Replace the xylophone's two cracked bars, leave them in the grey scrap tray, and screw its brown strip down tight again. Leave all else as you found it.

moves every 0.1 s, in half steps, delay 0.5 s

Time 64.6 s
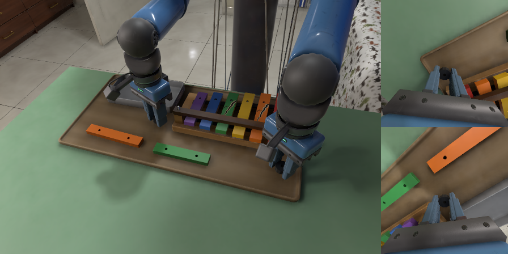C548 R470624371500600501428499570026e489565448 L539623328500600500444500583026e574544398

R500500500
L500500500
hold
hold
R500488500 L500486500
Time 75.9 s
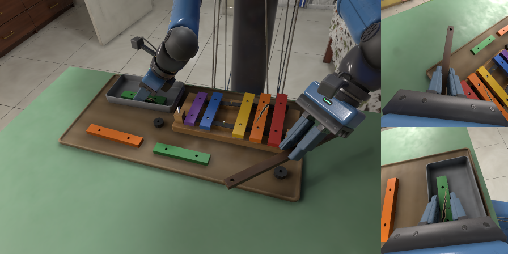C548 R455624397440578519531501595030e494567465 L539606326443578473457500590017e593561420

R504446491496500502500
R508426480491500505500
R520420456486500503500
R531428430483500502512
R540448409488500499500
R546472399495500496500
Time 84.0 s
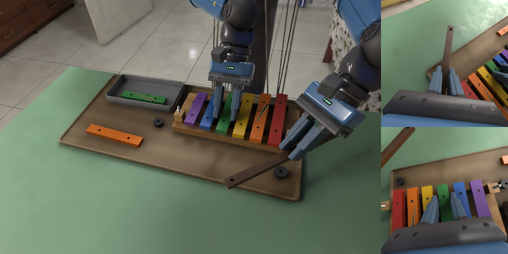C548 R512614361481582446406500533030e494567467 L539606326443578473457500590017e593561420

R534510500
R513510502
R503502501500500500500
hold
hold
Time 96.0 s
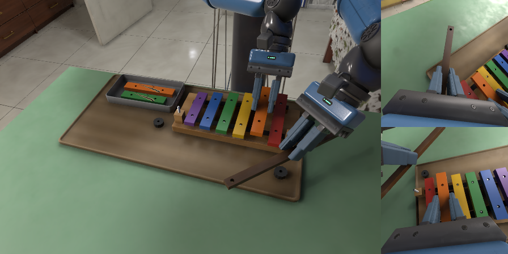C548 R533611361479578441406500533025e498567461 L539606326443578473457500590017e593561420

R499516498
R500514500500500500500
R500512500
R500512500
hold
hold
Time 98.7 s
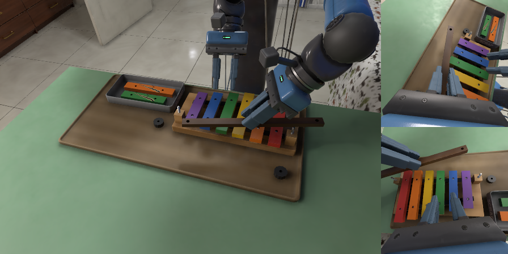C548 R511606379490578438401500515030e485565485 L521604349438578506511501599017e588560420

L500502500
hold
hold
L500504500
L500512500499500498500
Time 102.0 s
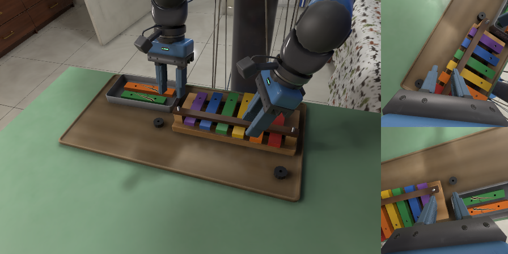C548 R479608375492598482410501543040e494567464 L525607344464593497492500600034e583558416

R501504502 L507526496500494496500
L501512502
L500502500500500500500
L500500500
hold
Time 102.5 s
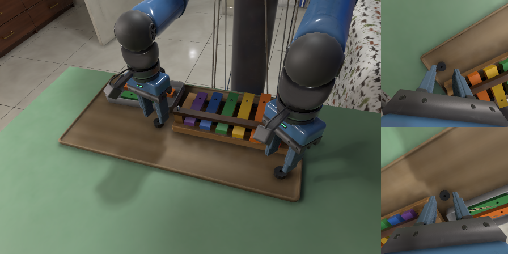C548 R470620370500600501417500556040e489565448 L538617329498600500447499585040e575546400

L500500500
R501508502 L500508500
R501516502500502500500 L500516500
R501520502 L500520500
R500520500 L500520500
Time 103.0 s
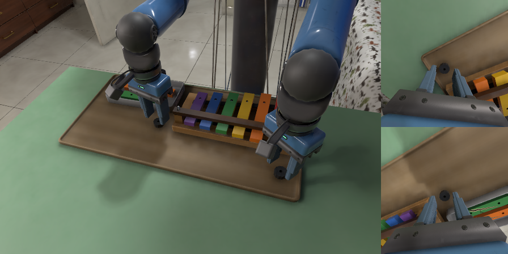C548 R470621371500600500417500556040e489565448 L539621328500600500445500583040e574545398

R500518500 L500520500
R500516500498500501478 L500516500500500500478
L500508500
R500502500
R500500500
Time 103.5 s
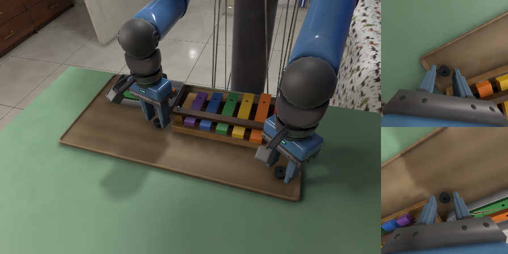C548 R470624371500600500417500556040e489565448 L539624328500600500445500583040e574544397

hold
hold
hold
hold
R500488500 L500488500
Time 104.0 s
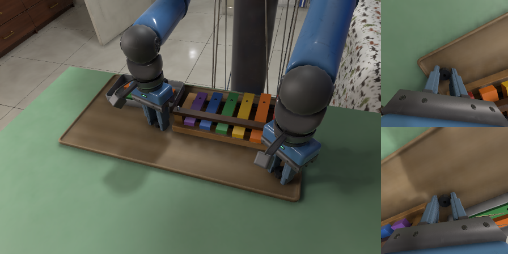C548 R470627371499600500417500556027e489565449 L539627328500600500445500583026e573542396

R500474500 L501470502
R503452501500498500500 L505446509
R509432500 L509426518500498500500
R526418498502496499500 L518418538500492500500
R540418495502492499500 L529424559502488499500
R555444494500490500500 L534450570502488499500
R563478492500488500500 L533478568502488499500
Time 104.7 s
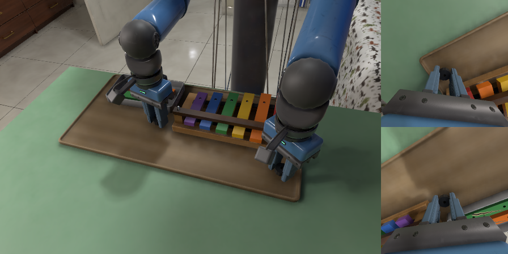C548 R470623371500600500417500556026e489565449 L539623328500600500445500583026e574544397

R546504494502490499500 L522504547502490499500
R522516495 L509520522
R506514499 L501518506
R500506500
hold
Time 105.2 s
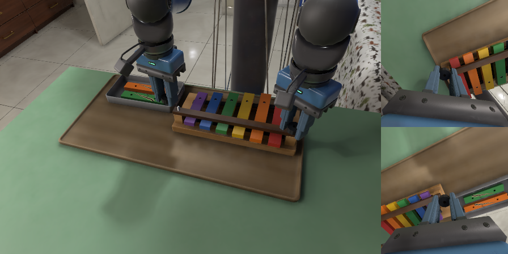C548 R480605369499600499414500551026e491565447 L546605342500600499438501578026e581555412

hold
hold
hold
R498506501 L500504500
R498510501 L500510500
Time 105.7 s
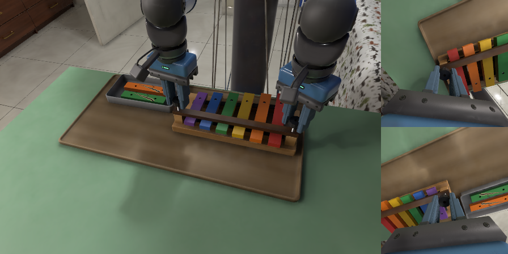C548 R485608368500600500412500548026e492565447 L548608346500600500435500576026e583559417

R500512500 L500512500501500502500
R500510500 L500510500
R501510502 L501508502
R501508502 L501508502
R500504500499498498500 L500506500
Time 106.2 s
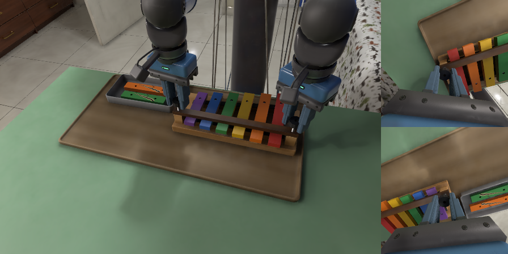C548 R485609369500600500412500548026e492565447 L548608346500600500435500576026e583559417

R500502500
hold
hold
R500502500500550500500 L500502500500548500500
R500502500499600498500 L500502500500598500500
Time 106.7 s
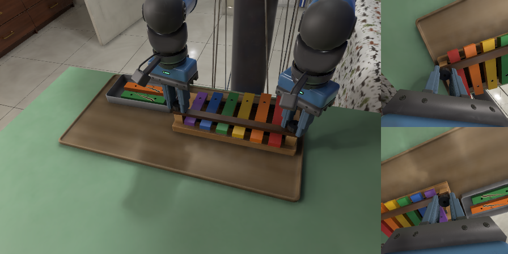C548 R485611369500600500412500548026e492565447 L548611347500600500435500576026e584559418

R500502500499616498500 L500502500498616501500
R500502500500618500500 L500502500498618501500
R500502500500618500500 L500502500500618500500
R500502500499618498500 L499502498500618500500
R502502499499618498500 L499502498498618501500
R502502499500618500500 L499502498498618501500
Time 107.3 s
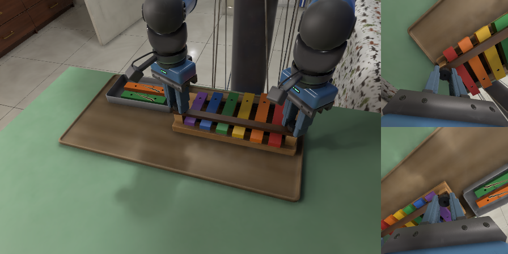C548 R485611369500600500435500576026e492565447 L548611347500600500466500594026e584559418

R502502499499618498500 L499502498498618501500
R502502499499618498500 L499502498498618501500
R502502499501618497500 L499502498498618501500
R499502498501618497500 L499502498500618500500
R499502498499618498500 L499502498500618500500
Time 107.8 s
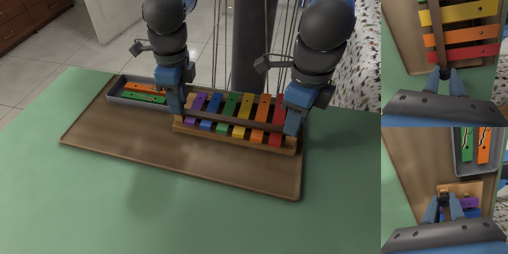C548 R485611369500600499539501592026e492565448 L548611347500600500569500572026e584559418

R499502498499618498500 L499502498498620501500
R501502497501618497500 L499502498500618500500
R499502498499618498500 L499502498500616500500
R499502498499618498500 L499502498500618500500
R499502498499618498500 L497502499500618500500
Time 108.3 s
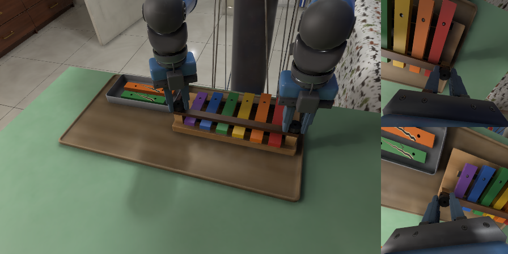C548 R485611369500600500600500506026e492565447 L548611347500600500595500470026e584559418

R499502498499618498500 L497502499500618500500
R499502498499618498500 L497502499500618500500
R499502498499618498500 L497502499500618500500
R500502500499618498500 L497502499500618500500
R500502500499616498500 L497502499500616500500
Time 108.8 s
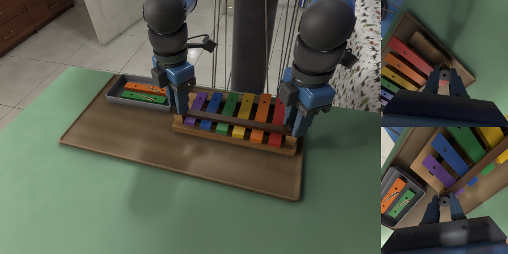C548 R485611369500600500549500413026e492565447 L548611347500600500514500401026e584559418

R500502500500612500510 L498502501500610500510
R500502500500584500507 L498502501500584500507
R500502500499542498500 L498502501500544500500
R500502500500474500500 L498502501501474502500
R500502500500414500500 L500500500500414500500
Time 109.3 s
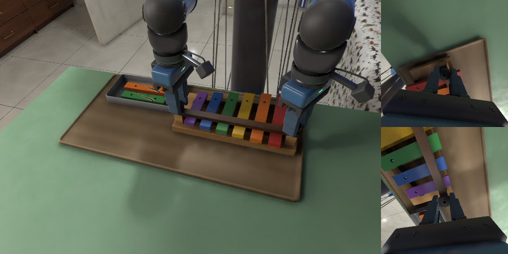C548 R485611369500600500444500417026e492565447 L548611346500600500417500444026e584559418

R499498498500388500500 L502498499500388500500
R500498500500384500500 L500498500500384500500
R500498500500384500500 L500498500500382500500
R500500500498384501500 L500498500500384500500
R500500500498384501500 L500500500500384500500
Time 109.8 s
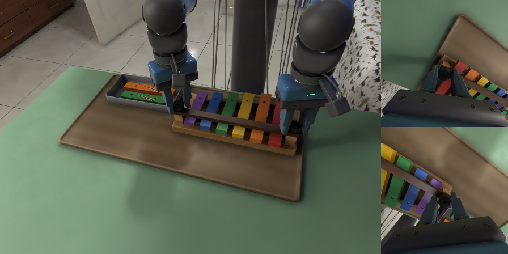C548 R485612369500600500411500454033e492565448 L548612347500600500401500490033e584559418

R501500502500384500500 L500500500500384500500
R500498500500382500500 L500500500500382500500
R500498500500384500500 L500500500500384500500
R500500500501384502500 L500500500501384502500
R500500500499382503500 L500498500501384502500
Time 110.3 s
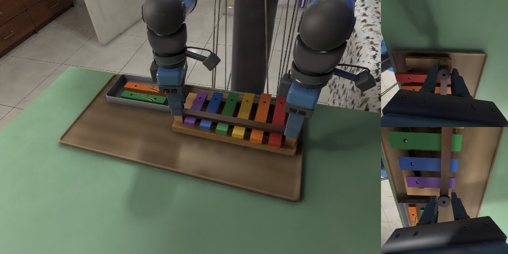C548 R485611368500600499500499400033e492565447 L548611346500600500463500407033e584559418

R500498500498384501500 L501498502502384499500
R501498502500384500500 L501498502502384499500
R500500500500384500500 L500500500500382500500
R500500500500384500500 L500500500500382500500
R500500500501384502500 L500500500500384500500
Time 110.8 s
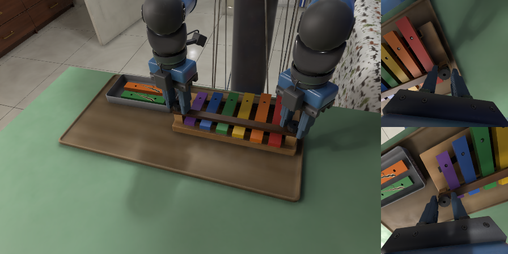C548 R485611368500600500589500455033e492565447 L548611346500600500567500426033e584559418

R500500500499382503500 L500498500500384500500
R500498500498382501500 L500498500500384500500
R501498502500384500500 L500500500500384500500
R500500500500384500500 L500500500500384500500
R500500500500384500500 L500498500500382500500
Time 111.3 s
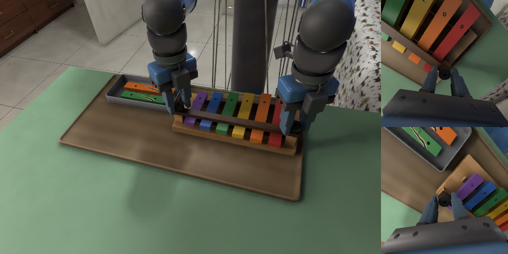C548 R485611368500600500580500560033e492565447 L548611346500600500596500527033e584559418

R500498500500384500500 L500498500500382500500
R500498500498388501485 L500500500500390500485
R500500500498416501500 L501500502500418500500
R499500503500450500500 L501500502500450500500
R501500502500478500500 L500500500500476500500
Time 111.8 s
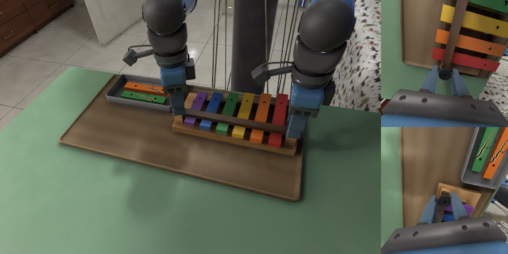C548 R485611368500600500481500598033e492565447 L548611346500600500518500598033e584559418

R500500500500494500500
hold
hold
R500500500500500500490 L500500500500500500490
hold
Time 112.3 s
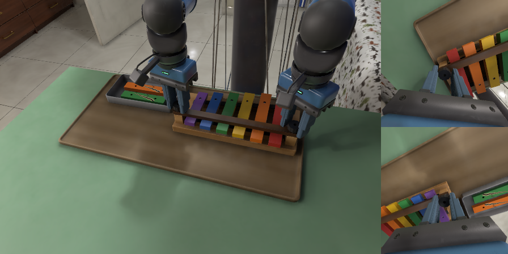C548 R485611368500600500413501550026e492565447 L548611346500600500438500578026e584559418

hold
R500500500500550500500 L500500500500550500500
R500500500500600500500 L500500500500600500500
R500500500500614500500 L500500500500614500500
R500500500502616499500 L500500500500616500500
R500500500502616499500 L500500500498616501500
R500500500500616500500 L499500498498616501500
R500500500500616500500 L499500498500616500500
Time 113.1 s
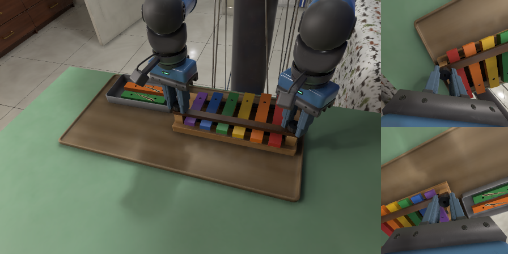C548 R485611368500600499420500560026e492565447 L548611347500600500448500585025e584559418

R500500500499618498500 L499500498500618500500
R502500499499618498500 L499500498498618501500
R502500499501616497500 L500500500498616501500
R502500499501616497500 L499500498500616500500
R500500500499616498500 L499500498500616500500
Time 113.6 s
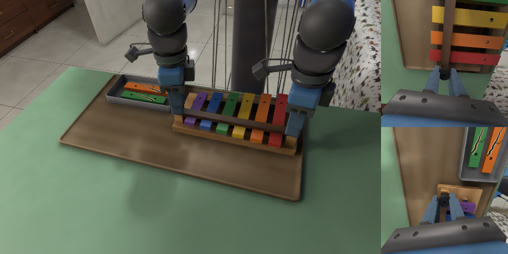C548 R485611369500600500518501598026e492565448 L548611347500600500552500585025e584559418

R499500498499616498500 L500500500500618500500
R499500498501616497500 L498500501500618500500
R499500498499618498500 L498500501500616500500
R500500500499618498500 L498500501500616500500
R500500500499616498500 L498500501500616500500
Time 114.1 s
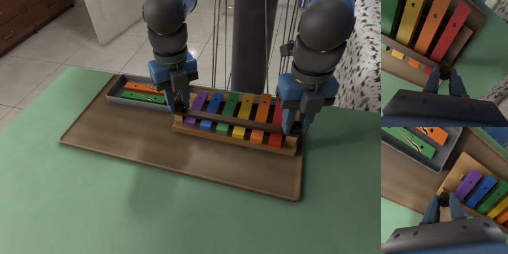C548 R485611369500600500596501528026e492565448 L548611347500600500600500491025e584559418

R500500500499616498500 L498500501500618500500
R500500500499618498500 L498500501500618500500
R500500500499618498500 L498500501500616500500
R500500500499616498500 L498500501500616500500
R500500500500616500500 L499500503500618500500
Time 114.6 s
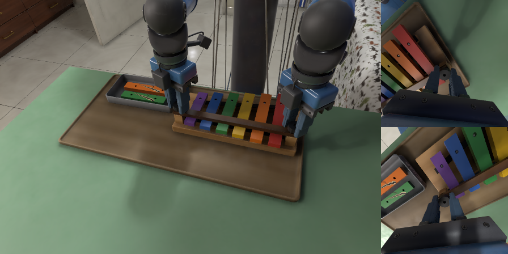C548 R485611369500600500567500426026e492565447 L548611346500600500536500407025e584559418

R498500501500618500500 L499500503500618500500
R498500501500612500510 L499500503500610500510
R498500501500582500508 L499500503500582500508
R498500501500540500500 L499500503500542500500
R501498502500474500500 L499500503500474500500
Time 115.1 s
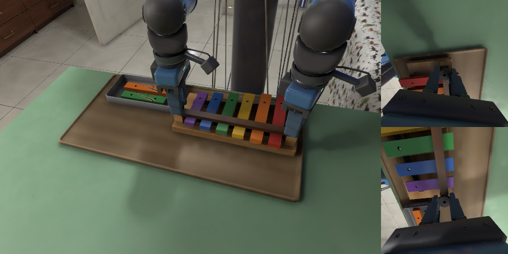C548 R485611368500600500463500407026e492565447 L548611346500600500432500426025e584559418

R501498502498414501500 L499498503500414500500
R500500500498388501500 L500498500500388500500
R500500500500384500500 L500500500500384500500
R502498499500384500500 L500500500500382500500
R500498500500384500500 L500500500500382500500
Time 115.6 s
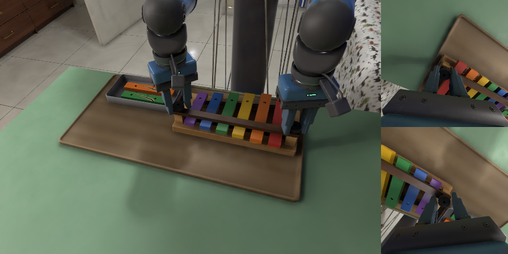C548 R485612368500600500407500464035e492565447 L548611346500600500400500501034e584559418

R500500500500382500500 L500500500500384500500
R500500500500382500500 L500500500500384500500
R501500502498384501500 L500498500500384500500
R501500502498384501500 L500498500500384500500
R500500500501382502500 L500498500500382500500
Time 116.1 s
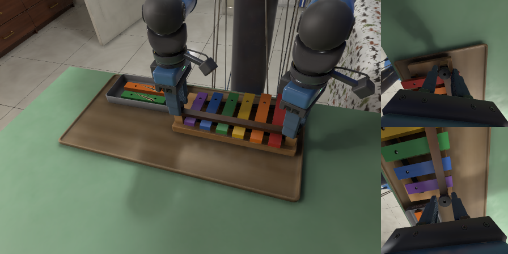C548 R485611369500600500477500403034e492565448 L548611347500600500444500417033e584559418

R500498500501382502500 L500500500500382500500
R500498500500384500500 L500500500501384502500
R500500500500384500500 L500500500501384502500
R500500500498384501500 L501500502500384500500
R501500502498384501500 L501500502500384500500
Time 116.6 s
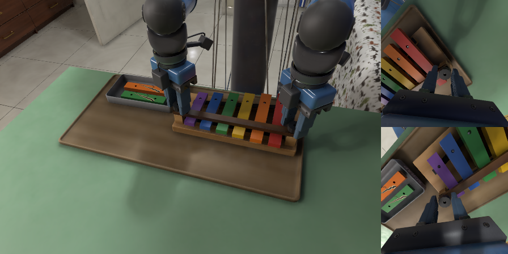C548 R485612369500600499577499437034e492565448 L548611346500600500549500413033e584559418

R501500502500384500500 L500498500500384500500
R500498500500384500500 L500498500500384500500
R499498498498384501500 L500500500500382500500
R500500500499382503500 L500500500500382500500
R501500502501382502500 L500500500500384500500
